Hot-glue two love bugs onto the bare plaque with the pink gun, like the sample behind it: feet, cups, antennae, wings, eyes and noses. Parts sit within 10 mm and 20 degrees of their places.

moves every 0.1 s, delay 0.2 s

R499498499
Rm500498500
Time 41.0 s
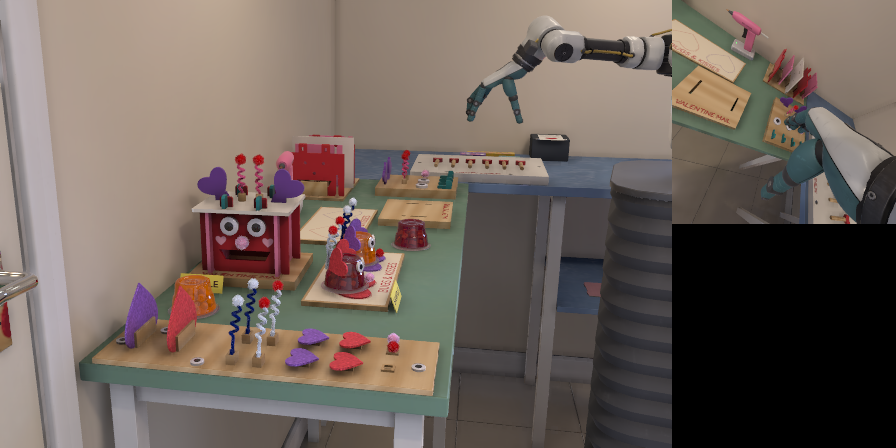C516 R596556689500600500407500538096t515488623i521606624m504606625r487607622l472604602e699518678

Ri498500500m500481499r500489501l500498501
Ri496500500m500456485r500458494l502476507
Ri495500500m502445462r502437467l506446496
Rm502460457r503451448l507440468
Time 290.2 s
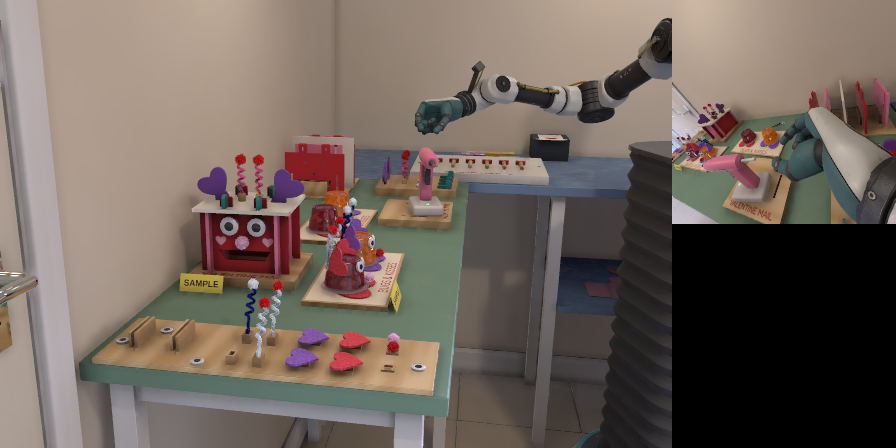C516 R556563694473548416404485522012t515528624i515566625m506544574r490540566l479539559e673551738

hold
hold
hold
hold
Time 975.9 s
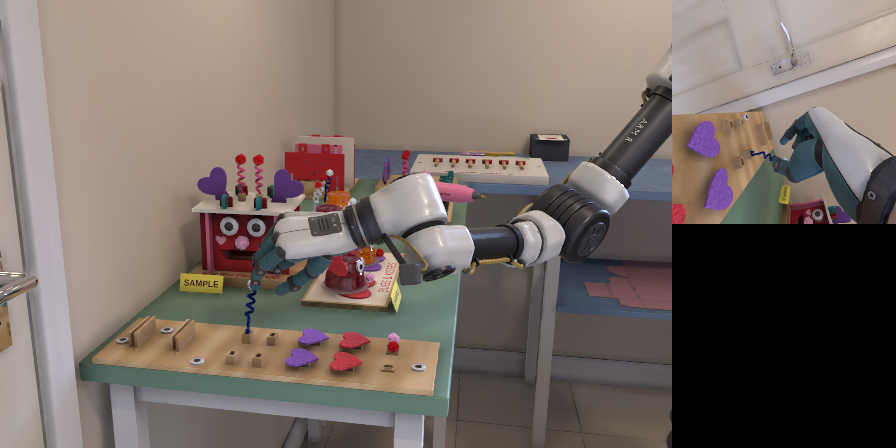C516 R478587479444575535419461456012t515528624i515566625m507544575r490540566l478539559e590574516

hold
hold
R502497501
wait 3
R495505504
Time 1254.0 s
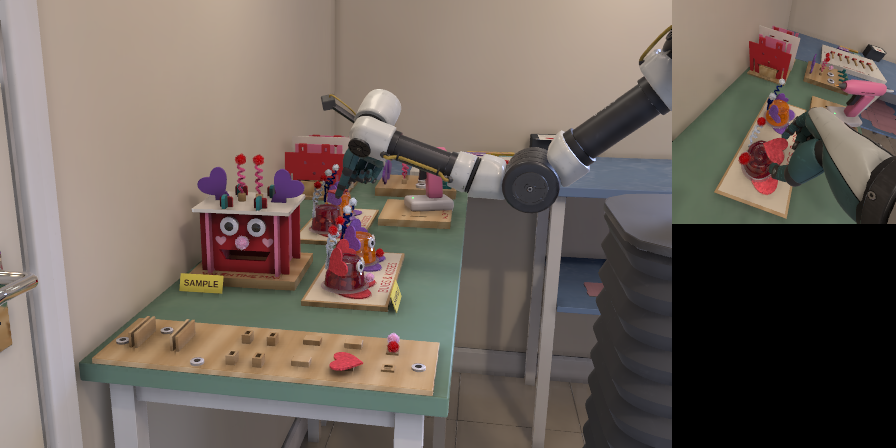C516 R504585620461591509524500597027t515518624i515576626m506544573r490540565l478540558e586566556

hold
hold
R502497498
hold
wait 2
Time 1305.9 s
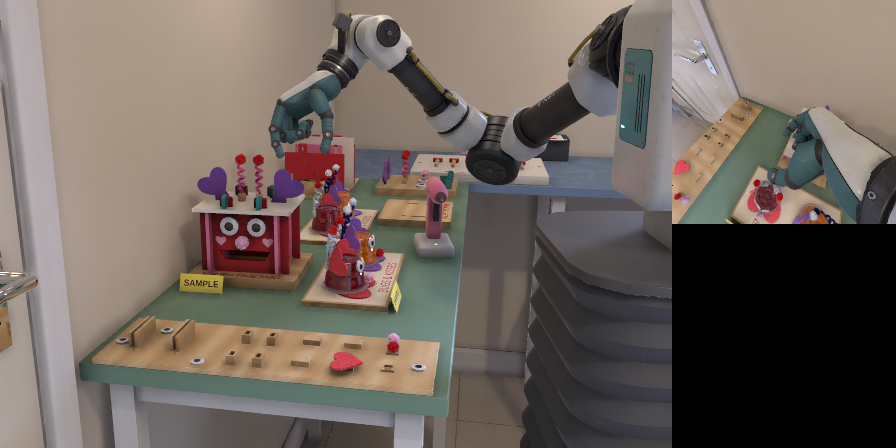C516 R486550537507585448401511505038t515511624i515583625m506544574r490540566l479539559e572555567

B503504532
B504506547
B505507559
B506508569
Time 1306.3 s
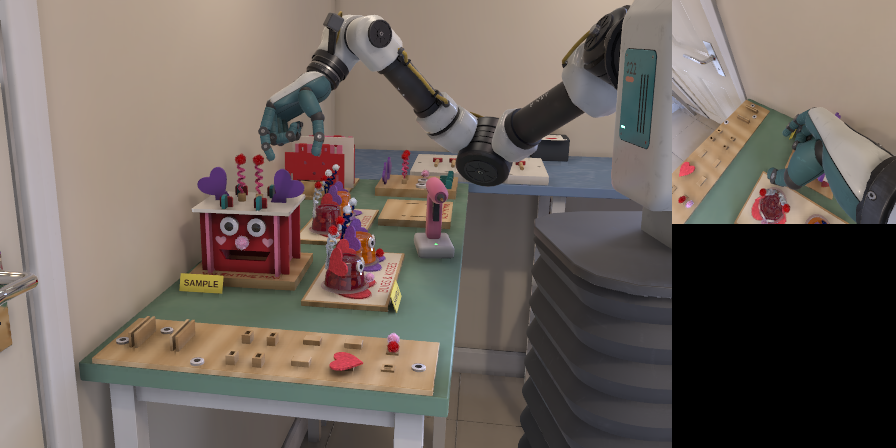C516 R482550531510585448401511500038t515511624i515583625m506544574r490540566l479539559e565555564

B506509575
B506510578
B506509576
B506509572
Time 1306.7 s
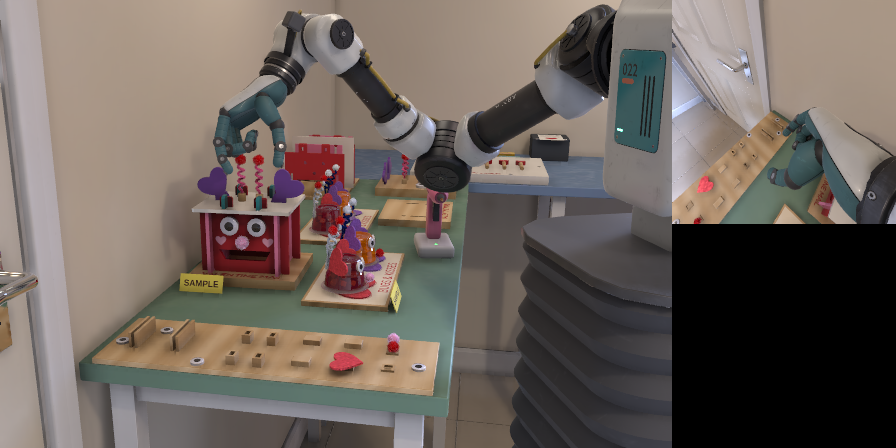C516 R468550502519585451402511481038t515511624i515583625m506544574r490540566l479539559e544555551

B505508563
B504506552
B503504539
B502503524
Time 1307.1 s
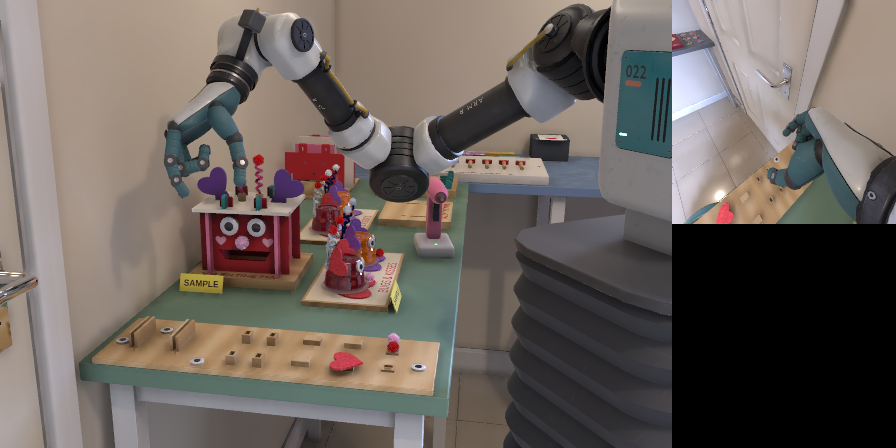C516 R460550469529585456408511462038t515511624i515583625m506544574r490540566l479539559e525555533

hold
hold
hold
hold
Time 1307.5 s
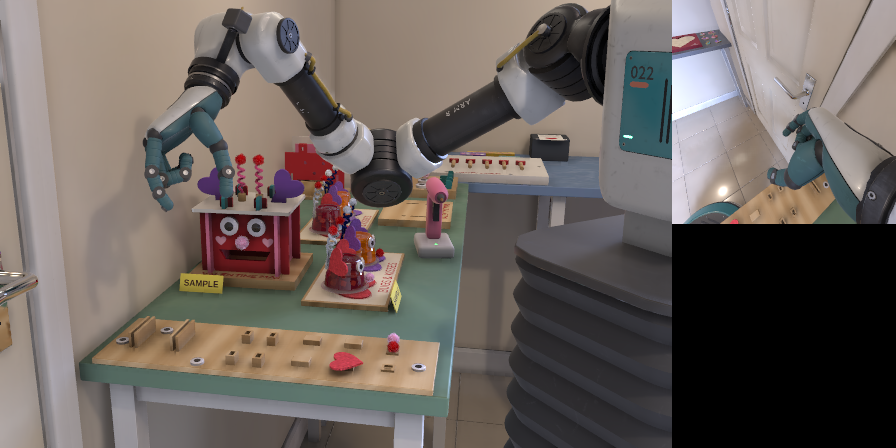C516 R459550457532585458412511455038t515511624i515583625m506544574r490540566l479539559e518555525

hold
R509508499500494501500
R518519500500487503500
R530532502500479504500
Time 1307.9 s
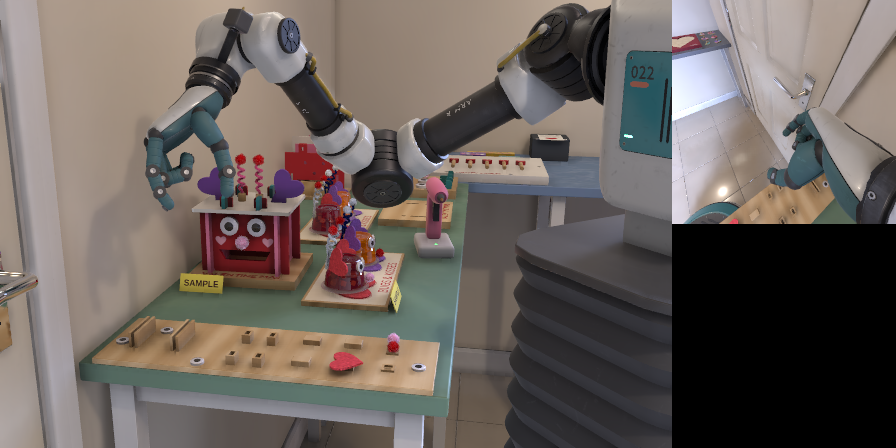C516 R459550457532585458411511455038t515511624i515583625m506544574r490540566l479539559e519555525

R537538503499475505500
R541544503499472505500
R541546503499470505500
R541546502500470505500
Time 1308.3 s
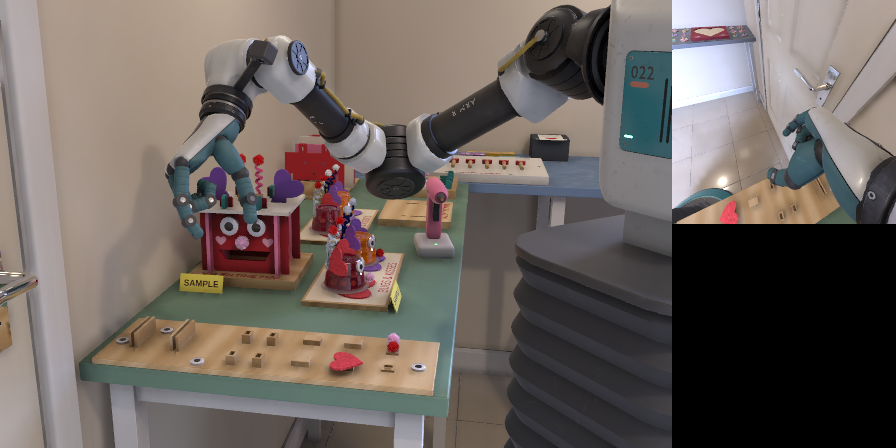C516 R470563458538587468426507433038t515511624i515583625m506544574r490540566l479539559e528553539

R541545502500470506500
R540543502499472506500
R536540503499474505500
R528531503500480503500
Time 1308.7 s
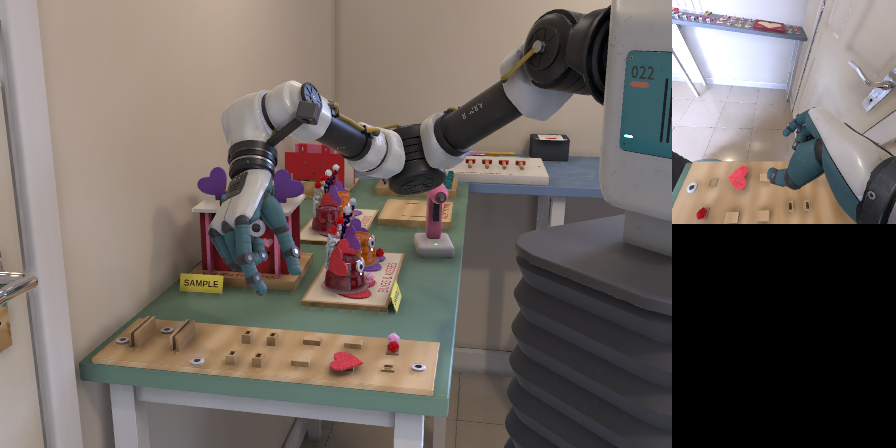C516 R484578460541589481453503412038t515511624i515583625m506544574r490540566l479539559e533555541

R520521501500486502500
R510510500500493502500
R504503500500497501500
hold
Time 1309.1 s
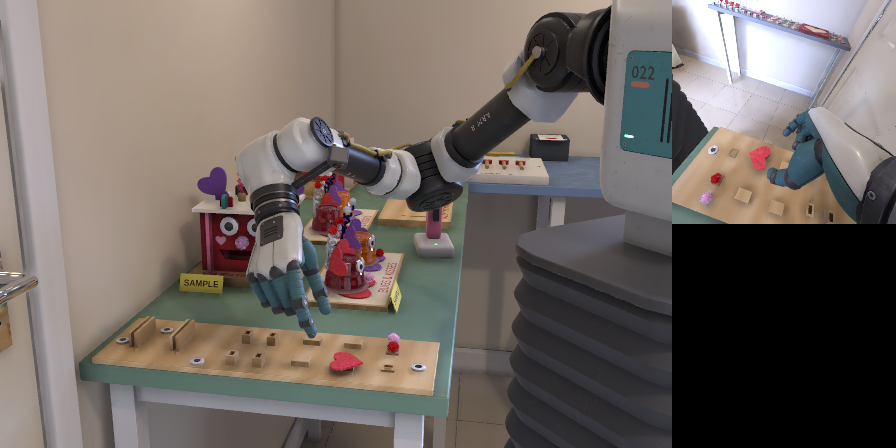C516 R495591462540591491479500402038t515511624i515583625m506544574r490540566l479539559e539562540

R500498499
hold
R503503498
R506512498
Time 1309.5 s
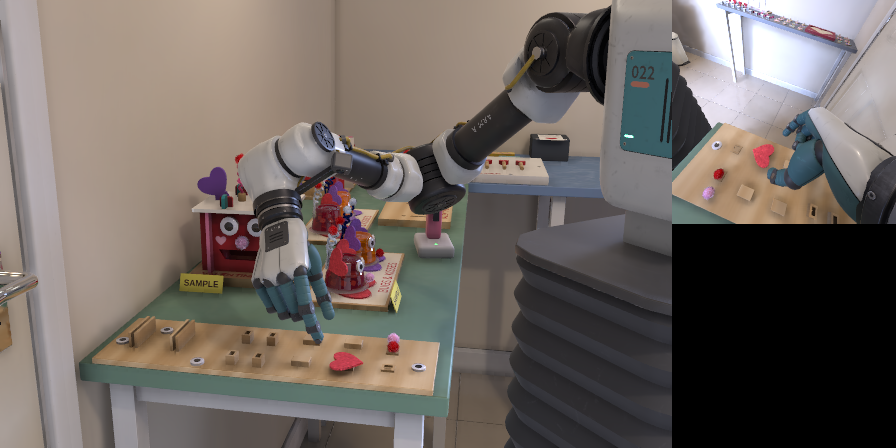C516 R496593462540591492482500402038t515511624i515583625m506544574r490540566l479539559e539562540

R510521497
R512525497
R511522497
R509517498
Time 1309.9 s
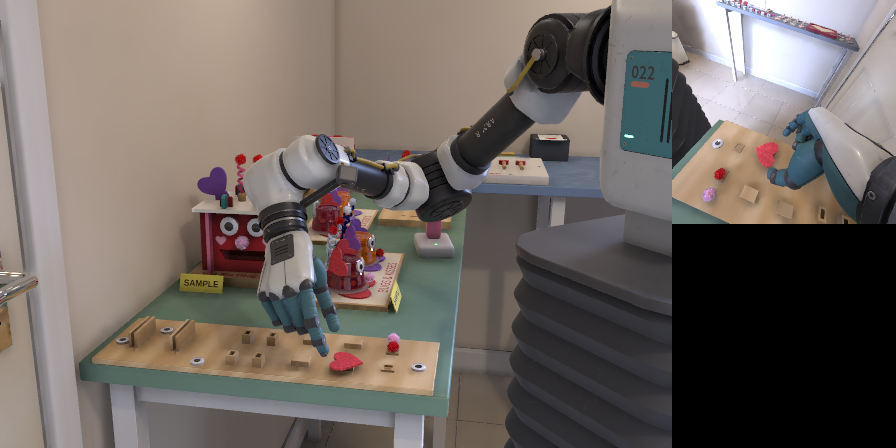C516 R498598461540591492482500402038t515511624i515583625m506544574r490540566l479539559e542565539

R505509498
R503504499
hold
hold
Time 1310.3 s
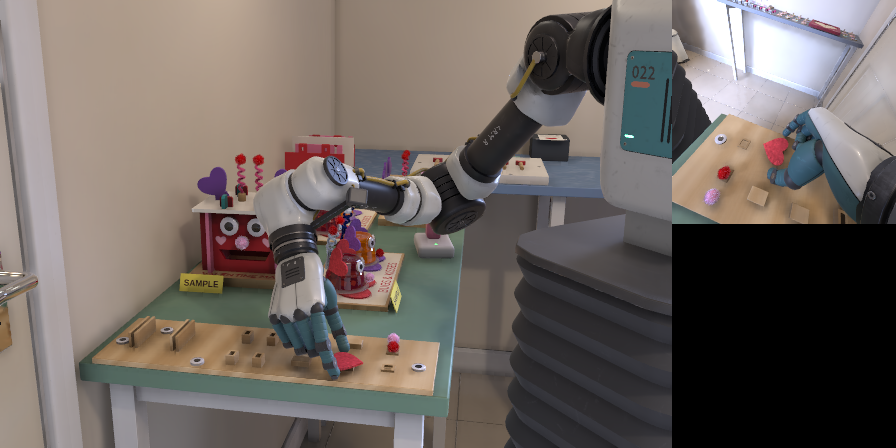C516 R501604461540591492482500402038t515511624i515583625m506544574r490540566l479539559e547570537

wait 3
R499499498
hold
hold
R500499499
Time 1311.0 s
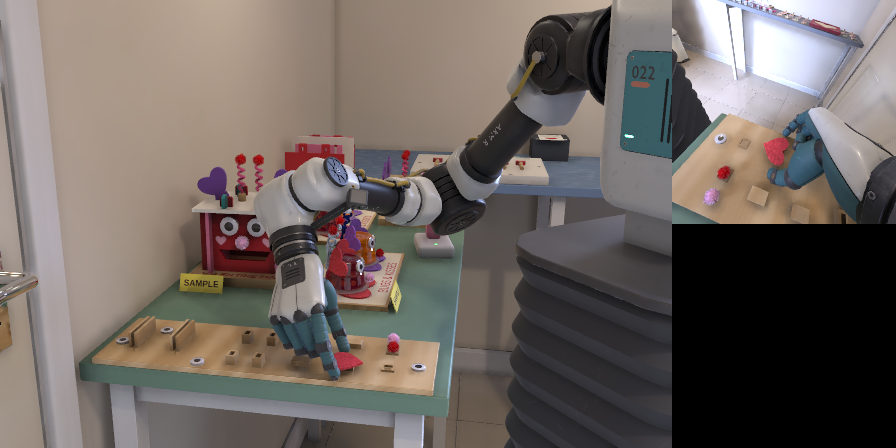C516 R501604461540591492482500402038t515511624i515583625m506544574r490540566l479539559e547570536

hold
hold
Rt500506500i500494500
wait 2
Rt500501500
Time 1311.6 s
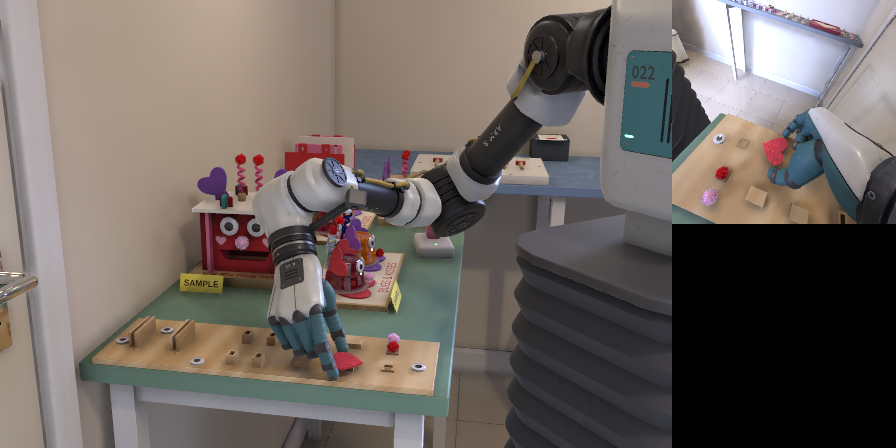C516 R501604461540591492482500402031t515515624i515579625m506544574r490540566l479539559e547570536

Rt500504500i500496500m500500498r500501498l500501498
Rm500500497r500500497l501501498
Rt500504500m500500497r500500497l501500497
Rt500505500i500496500m500500497r500500497l500500498
Rm500500497
